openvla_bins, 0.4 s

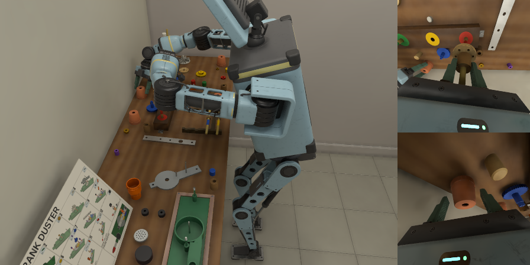R -323 -243 1840, -27 92 29, 80 38 -46, 74. L -186 -179 1551, -23 67 71, -38 61 -70, 32. Base. Camera 1877, -2 -76 -65

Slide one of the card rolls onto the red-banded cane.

128 129 128 128 128 128 111 128 128 128 128 128 128 119 128 128 128
